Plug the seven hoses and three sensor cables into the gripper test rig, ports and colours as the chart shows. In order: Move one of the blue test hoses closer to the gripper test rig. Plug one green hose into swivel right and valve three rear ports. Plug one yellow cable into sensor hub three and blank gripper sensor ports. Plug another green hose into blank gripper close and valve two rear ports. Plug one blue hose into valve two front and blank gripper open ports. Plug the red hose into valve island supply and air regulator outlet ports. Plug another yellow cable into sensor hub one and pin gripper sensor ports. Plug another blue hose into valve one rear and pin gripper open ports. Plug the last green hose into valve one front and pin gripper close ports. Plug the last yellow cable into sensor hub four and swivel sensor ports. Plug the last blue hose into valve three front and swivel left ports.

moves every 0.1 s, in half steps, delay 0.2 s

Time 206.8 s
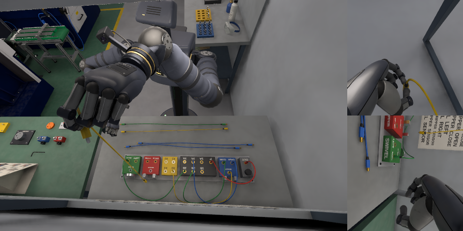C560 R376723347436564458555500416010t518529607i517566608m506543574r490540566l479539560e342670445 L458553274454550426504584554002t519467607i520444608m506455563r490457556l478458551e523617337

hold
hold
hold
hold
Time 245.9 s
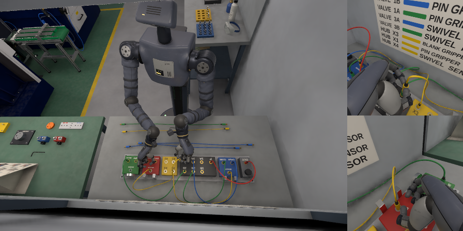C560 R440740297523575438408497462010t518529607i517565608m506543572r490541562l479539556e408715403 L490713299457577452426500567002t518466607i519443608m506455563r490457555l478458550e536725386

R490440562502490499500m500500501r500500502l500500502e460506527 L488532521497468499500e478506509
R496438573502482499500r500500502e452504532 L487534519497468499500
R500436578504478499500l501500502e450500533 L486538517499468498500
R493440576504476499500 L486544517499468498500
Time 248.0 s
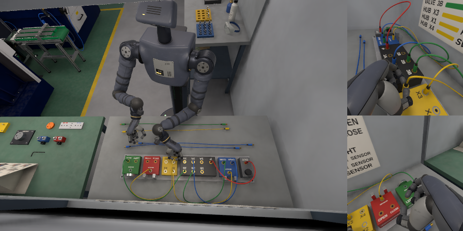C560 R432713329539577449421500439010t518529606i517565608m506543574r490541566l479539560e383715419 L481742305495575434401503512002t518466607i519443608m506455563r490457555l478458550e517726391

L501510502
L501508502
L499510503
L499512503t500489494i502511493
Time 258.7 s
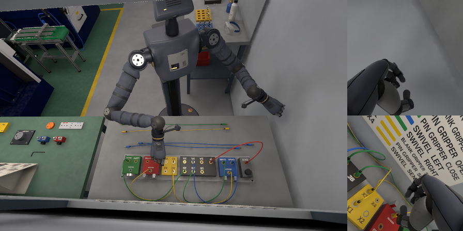C560 R465712302481597485516488402010t518529606i517565608m506543574r490541566l479539560e394685361 L641712376574560531462500592009t518470606i518436608m506457575r490460566l479461559e596706457

B498500491
B496500475
R496498501 B493500460
R489500499 L492494496 B489500447
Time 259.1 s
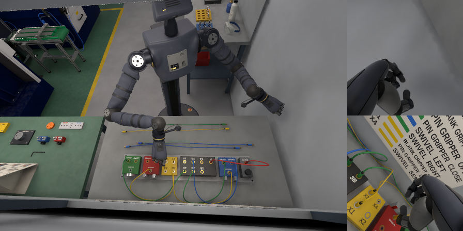C560 R465713302481597485517489402010t518529606i517565608m506543574r490541566l479539560e395685361 L641712377573560532461500592009t518470606i518436608m506457575r490460566l479461559e596707459

B487500437
L496498501 B486501431
R501498504 B486501430
B487501434
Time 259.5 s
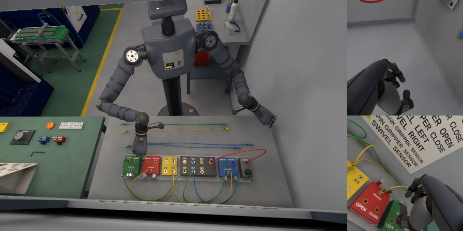C560 R434713312479597489499489401010t518529606i517565608m506543574r490541566l479539560e379685379 L621711354578560518477500597009t518470606i518436608m506457575r490460566l479461559e593707445

B488501440
B489500449
B492500461
R504498499 L504500501 B495500475
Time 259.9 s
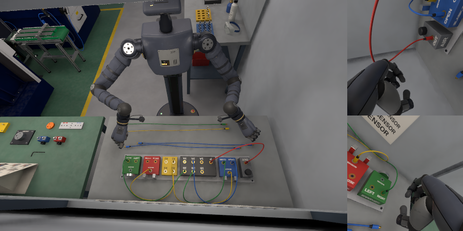C560 R404713329477597493480488403010t518529606i517565608m506543574r490541566l479539560e363685407 L595711334580560503497500600009t518470606i518436608m506457575r490460566l479461559e585707428

L506502500
R505500496 L506502500
hold
hold
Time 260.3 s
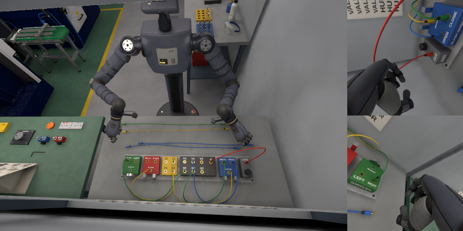C560 R396713336477597495474488404010t518529606i517565608m506543574r490541566l479539560e358685419 L587711329580560497503500600009t518470606i518436608m506457575r490460566l479461559e581707422

hold
hold
R500500500
hold
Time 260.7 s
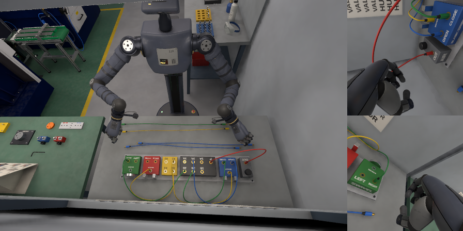C560 R396713336477597495474488404010t518529606i517565608m506543574r490541566l479539560e358685418 L587711329580560498503500600009t518470606i518436608m506457575r490460566l479461559e582707422

hold
hold
R500528500504496513500 L498528501
R500556500509492527500 L498556501
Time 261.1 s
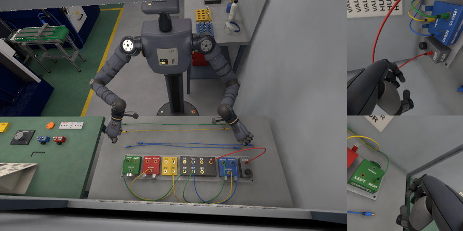C560 R397713335477597495474488404010t518529606i517565608m506543574r490541566l479539560e358685418 L588711329580560498503500600009t518470606i518436608m506457575r490460566l479461559e582707422

R502566499510490530500 L500568500
R502566499512490530500 L500566500
R501566502512490530500 L498568501
R501566502510490530500 L498566501
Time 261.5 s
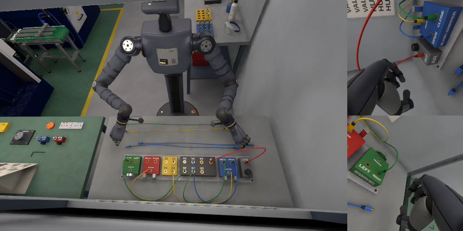C560 R396722335462593498480490402010t518529606i517565608m506543574r490541566l479539560e361688417 L587721329580560498503500600009t518470606i518436608m506457575r490460566l479461559e581709425

R501566502510490530500 L498566501
R500566500510490530500e525516486 L498566501
R500566500510490530500 L498566501
R500560500509490529500 L500560500
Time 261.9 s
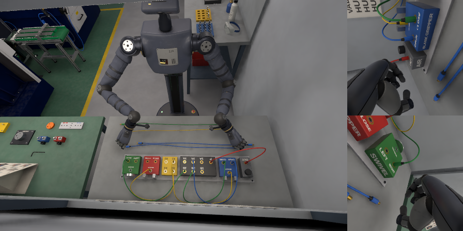C560 R395739336439579502491496401010t518529606i517565608m506543574r490541566l479539560e367693414 L587738329580560498503500600009t518470606i518436608m506457575r490460566l479461559e578713429

R501538502505494517500 L501538502
hold
hold
hold
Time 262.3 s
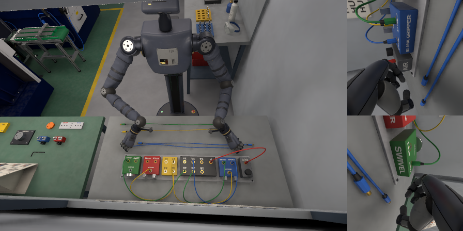C560 R395749336426568503497500400010t518529606i517565608m506543574r490541566l479539560e372697412 L587748329580560498503500600009t518470606i518436608m506457575r490460566l479461559e575715430

R500524500499490498500 L499524498501502502500
R500550500499482498500 L497548499501504502500
R498552501500484500500 L496550499
R498540501500488500500 L498538501
